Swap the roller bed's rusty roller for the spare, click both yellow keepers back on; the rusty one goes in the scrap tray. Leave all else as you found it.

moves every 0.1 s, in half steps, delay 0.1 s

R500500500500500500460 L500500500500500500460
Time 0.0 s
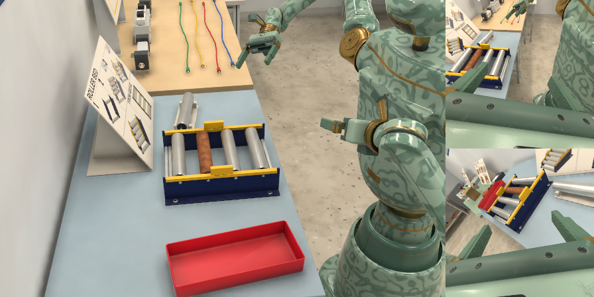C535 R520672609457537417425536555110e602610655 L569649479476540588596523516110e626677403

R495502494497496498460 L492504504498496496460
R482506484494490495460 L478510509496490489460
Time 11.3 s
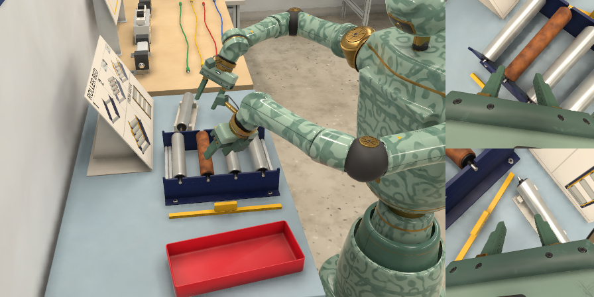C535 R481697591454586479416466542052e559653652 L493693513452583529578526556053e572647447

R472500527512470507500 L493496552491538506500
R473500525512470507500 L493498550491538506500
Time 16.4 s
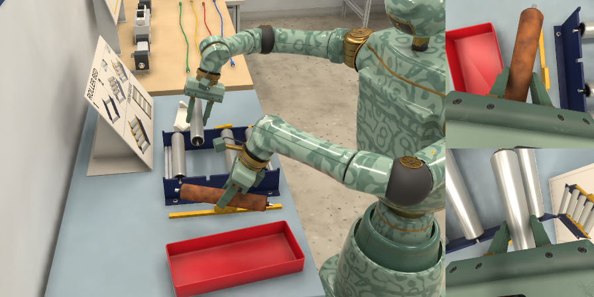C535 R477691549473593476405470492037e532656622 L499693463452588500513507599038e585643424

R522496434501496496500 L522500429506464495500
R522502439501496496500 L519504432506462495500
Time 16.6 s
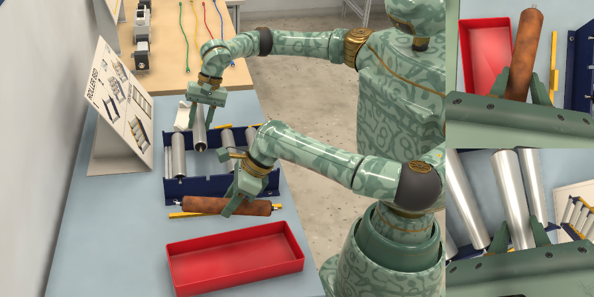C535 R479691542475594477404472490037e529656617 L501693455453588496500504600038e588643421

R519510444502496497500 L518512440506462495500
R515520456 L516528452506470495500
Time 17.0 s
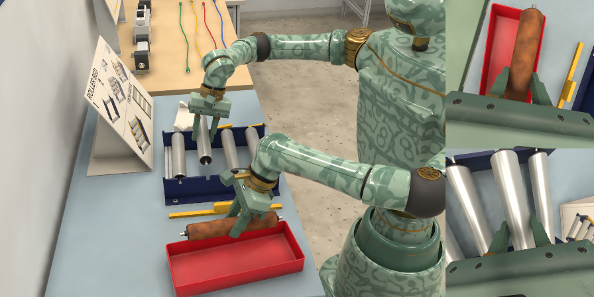C535 R482695531477595478404474488037e526657607 L504699442459590490475500597038e592646416

R504520495 L507546488500498500500
R503512500 L502530497
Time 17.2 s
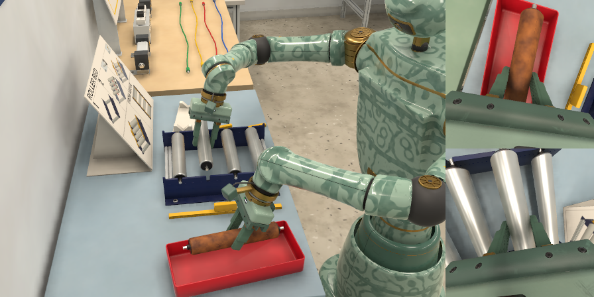C535 R482697530478595477404475488037e526658607 L505704441459591490474499597038e593648416

L502512501
hold
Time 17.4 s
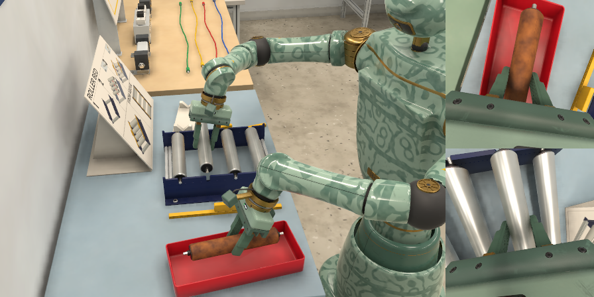C535 R483699530478595477404475488037e526659607 L505707440459591489474500597038e593650416

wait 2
R503500502 L502500501
R503504502 L502504501
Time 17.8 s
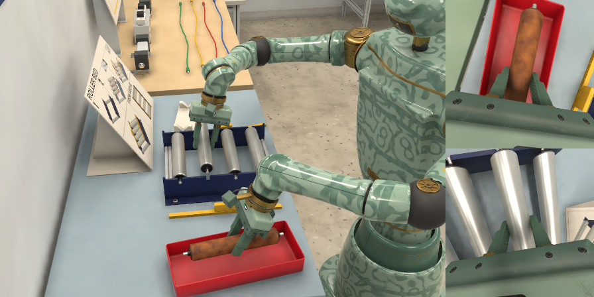C535 R483699530478595477404475488037e526659607 L505707440459591489474500597038e593650416

R503506502502500501500 L502512501
R504508501 L503518500
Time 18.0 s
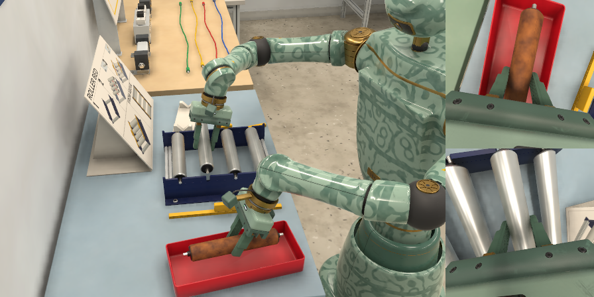C535 R483699530478595477404475488037e526660607 L505707440459591489474500597038e593651416

R504512501 L503524500
R503518500 L503526500
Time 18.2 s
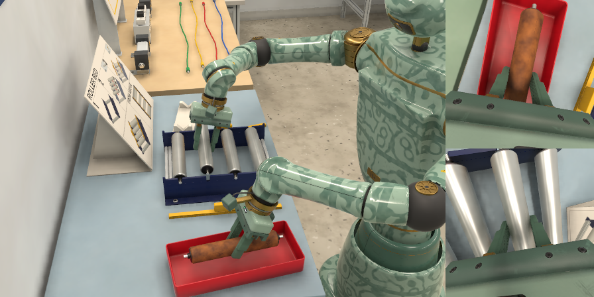C535 R483700530478595478404474488037e526660607 L505710441459591489474500597038e593652416

R502516497 L502524501
R503510490 L502520501
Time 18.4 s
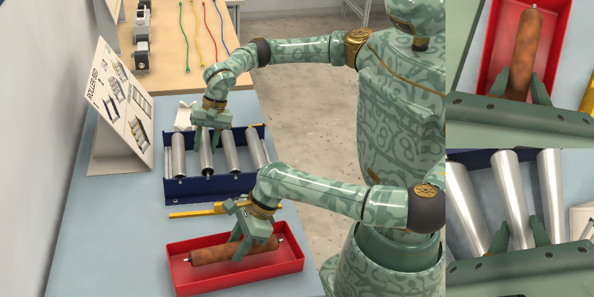C535 R483703530478595478404475488037e526661607 L505713440459591489474500597038e593654416

R503508492496500499500 L502514501
R504512498491500498500 L502512501
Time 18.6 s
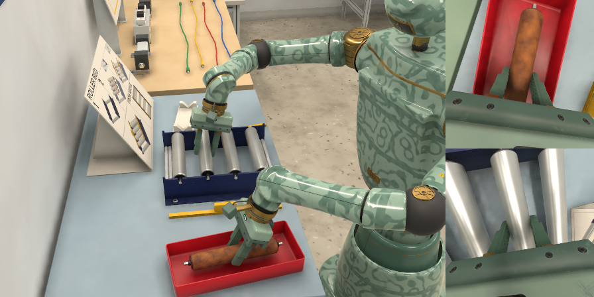C535 R483704529478595478404474488037e526662606 L505715440459591489474500597038e593655416

R503514502491500498500 L502510501
R502510504493500500500 L503506500
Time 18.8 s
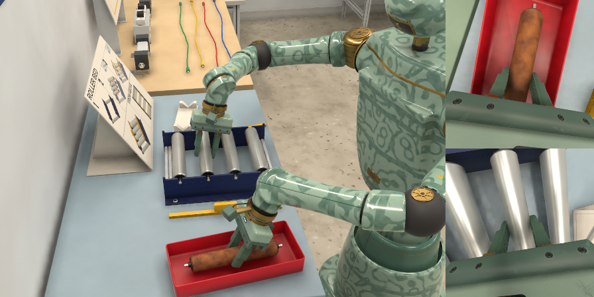C535 R483706529478594475404475489037e527663607 L505717441459591489474500597038e592656416

R502504504494500501500 L503502500
hold
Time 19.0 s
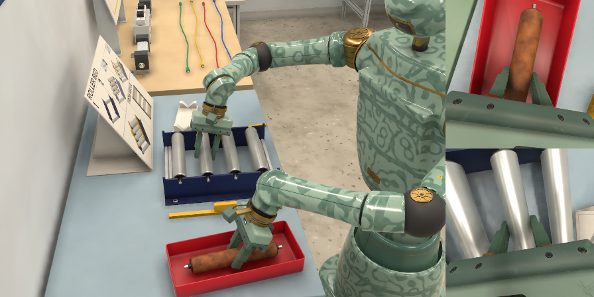C535 R483707529478594472404475490037e528665609 L505717441459591489474500597038e592656416

L503502500499500502500
hold
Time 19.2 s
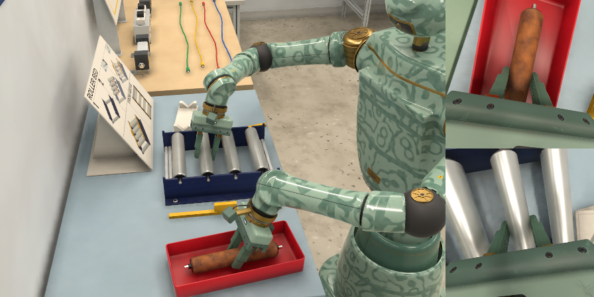C535 R483707530478593471404474490037e528665609 L505717441459591489474500597038e592656416

hold
R502502501501500498515 L502504501499500502515
hold
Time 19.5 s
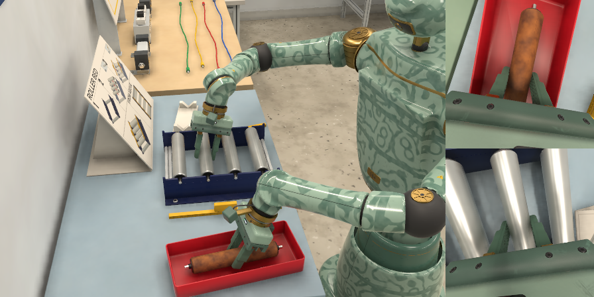C535 R483707530478593471404474490037e528665609 L505717441459591489474500597038e593656416

hold
hold
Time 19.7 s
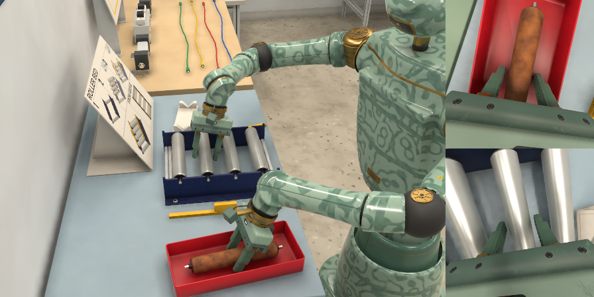C535 R483708530479594472404475490052e528665609 L505718441459590489474500597053e592657416

R503494500 L500496500
R506482499 L501492498
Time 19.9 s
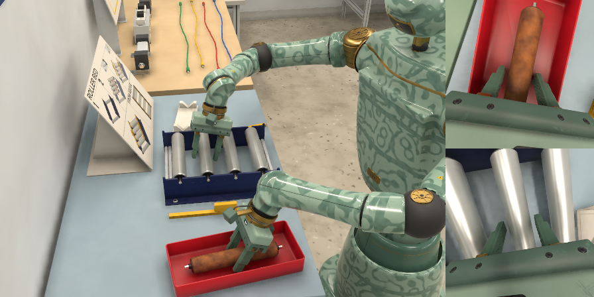C535 R483708530479594472404475490052e528665609 L505718441459590489474500597053e593657416

R507468500 L500486500
R510452503497504500500 L502476501
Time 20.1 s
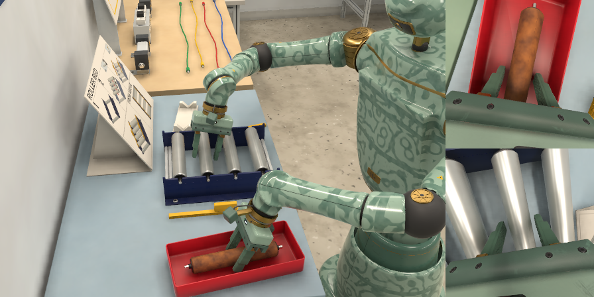C535 R484706530479594472404475490052e528665609 L505718441458590489474500597053e593656416

R512440504496508499478 L502466501
R510444507494518498500 L503454500
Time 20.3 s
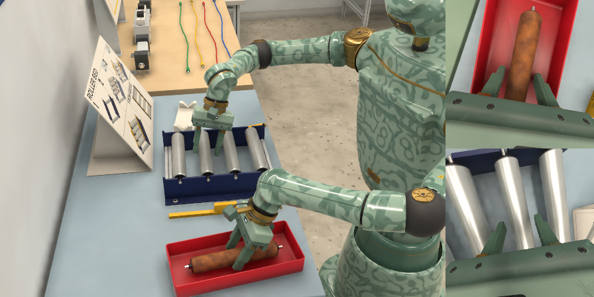C535 R484702530478593471404475491052e527663610 L505716441458590489474500597053e593655416

R505458514492530497500 L500446500
R504478528492536497500 L500440503502502501500
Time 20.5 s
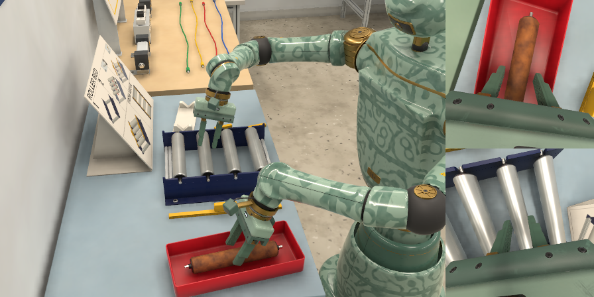C535 R485695530477593471403475497030e527660611 L505711441458590489474500597053e593653416

R506492542490536497500 L497440510500504503478
R507502550490536497500 L494454528499506504500
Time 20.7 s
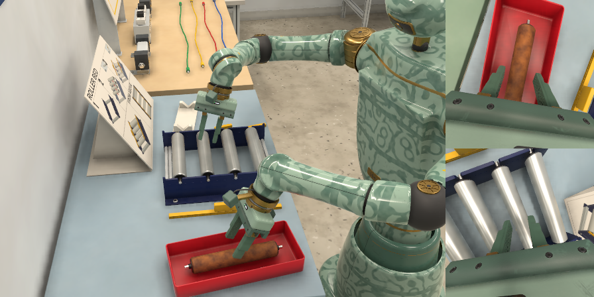C535 R486693533474592471403476510030e528660613 L505705441458590489475500597053e593650415

R507504550490536497500 L489472547498506503500
R507504550491536496500 L487488558499506502500
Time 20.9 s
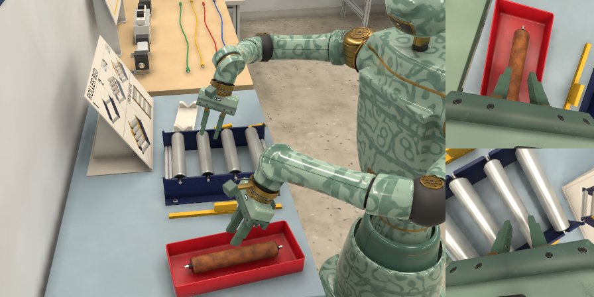C535 R487693538471591471405478524030e530661618 L504700443456589490477499597031e593647416

R507504550491536498500 L487496560500504503500
R507504550491536498500 L487498560500504503500
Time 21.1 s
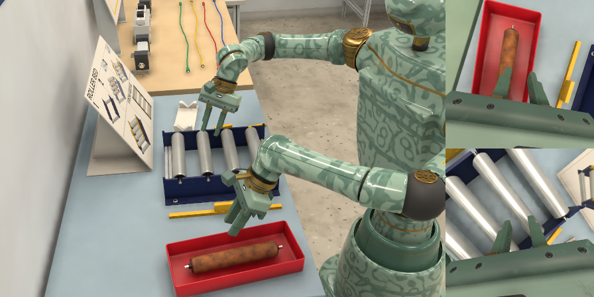C535 R487693543469591471409480537030e533662623 L503699449455589490479500598031e590647418

R507502550490536497500 L488498562499506504500
R506502552491536496500 L488498562
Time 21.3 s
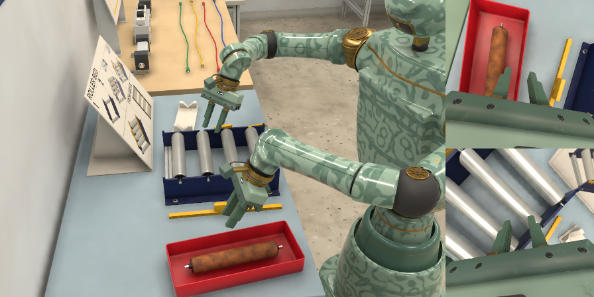C535 R488694549465590473415482549030e535662627 L501698455454589491480499598031e587647421

R506504552491536496500 L488500562500504503500
R507504550490536497500 L487498560499504504500
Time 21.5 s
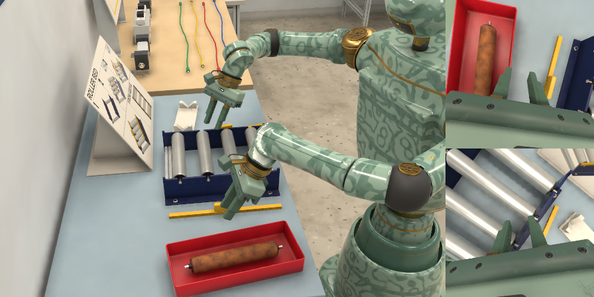C535 R488694554463589474422485561030e538663632 L500698462453588492482499598031e585647424

R509504552490536497500 L486498562499506504500
R507504553491536496500 L487498560
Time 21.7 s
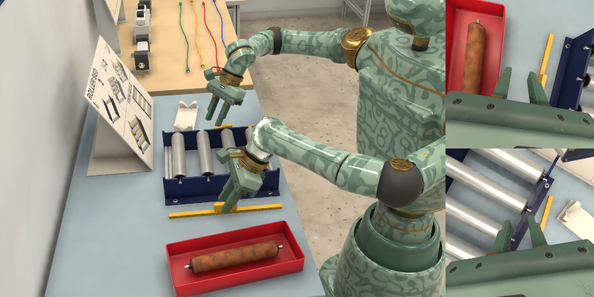C535 R489695559461589476430488571030e542662636 L499698468452587493483499599031e582647428

R506504552492536497500 L489498557500504503500
R509504552492536497500 L491498548500504503500
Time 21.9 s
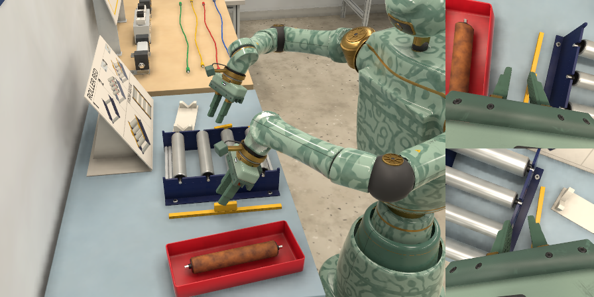C535 R490695565459588478440492580030e545662640 L497698475451587493485499599031e579647432

R509502552491536498500 L493498540500504503500
R506502545491532498500 L495498526
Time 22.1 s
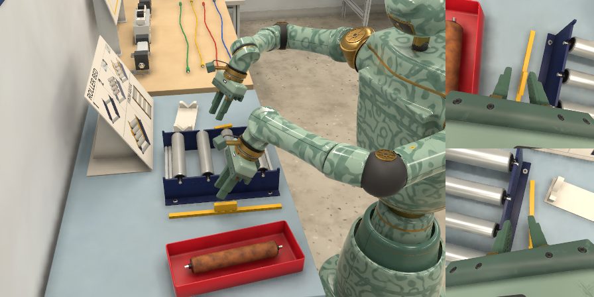C535 R491696570457588481451495587030e548661643 L496698480450586494486499599031e577647435

R505504536492526497500 L498498516499502502500
R504502521497514498500 L498498506
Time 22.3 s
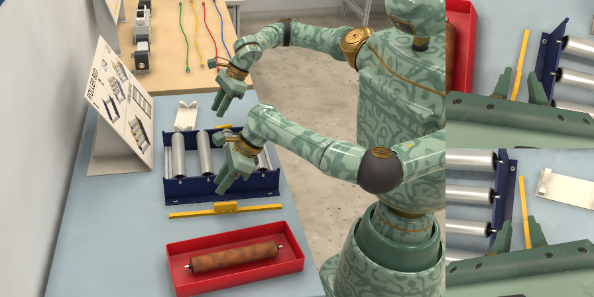C535 R491696575455588483462498593030e551659646 L495698483450586494487499599031e576647437

hold
hold
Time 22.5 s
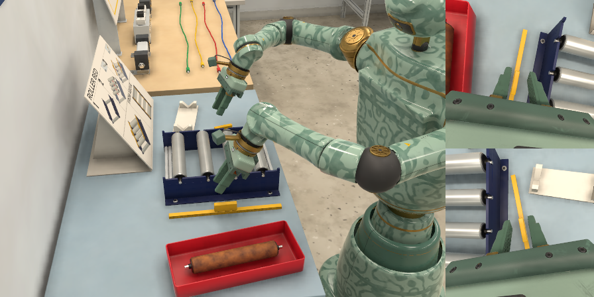C535 R492696578455588484468501595030e553659648 L495698484449586494488500599031e576647438

hold
R504510501 L506510502
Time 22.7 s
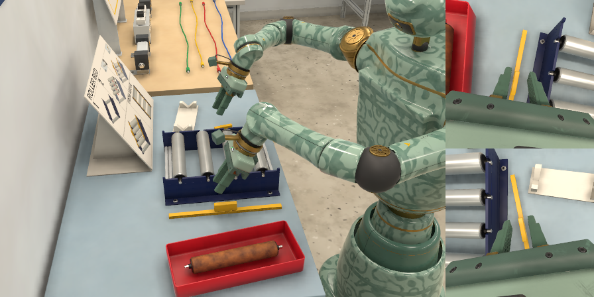C535 R492696578455588485468500595030e553659648 L495698484449586494488500599031e576647438

R512524501 L512526501
R516550502 L516552502
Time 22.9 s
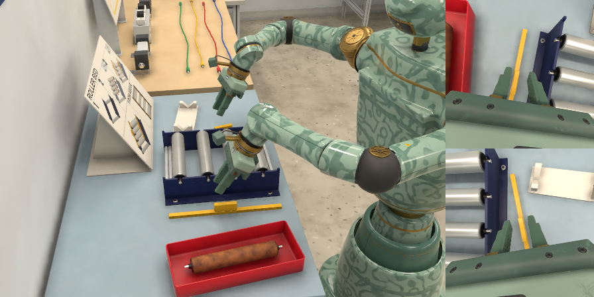C535 R493699578455588485468500595030e554659648 L496701484449586494488500599031e576648437

R519566502 L519568502500500497500
R514572501 L514572501
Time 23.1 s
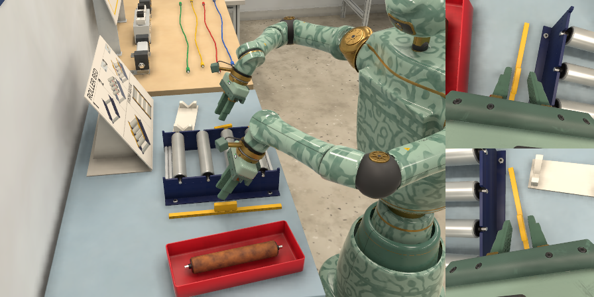C535 R494704578455588485468500595030e554659649 L497706484449586494488500599031e576650437

R507560500 L506562499
R503544500 L502546501
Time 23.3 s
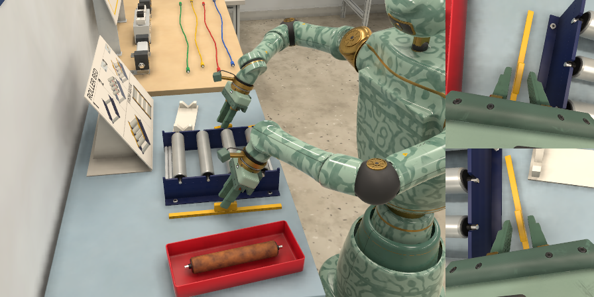C535 R495711578455588485468500595030e555661649 L498713484450587494488500599031e576654437

R503528500 L502530501
R503512500 L502512501
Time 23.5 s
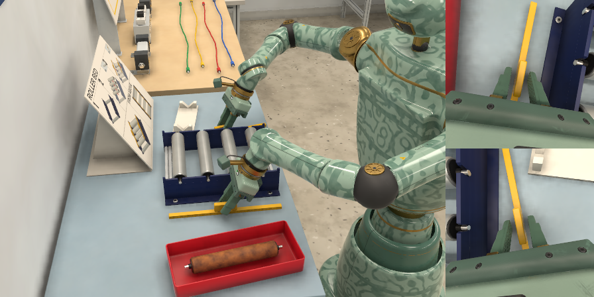C535 R495715578455588485468500595030e556662649 L498717484450587494488500599031e576657437

L503504500
hold
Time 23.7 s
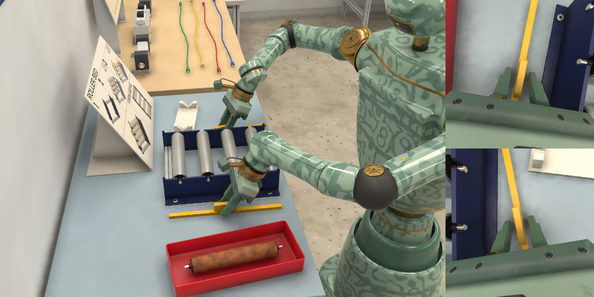C535 R495716578455588485468500595030e556663649 L499718484450587494488500599031e576658437

R500500500
R500500500500500500470 L500498500500500500470
hold
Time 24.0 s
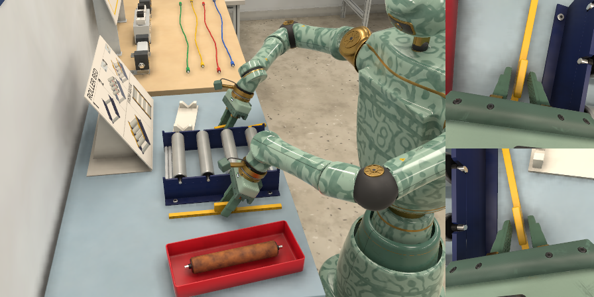C535 R495716578455588485468500595030e556663649 L499719484450587494488500599031e577659437

R502498501
hold
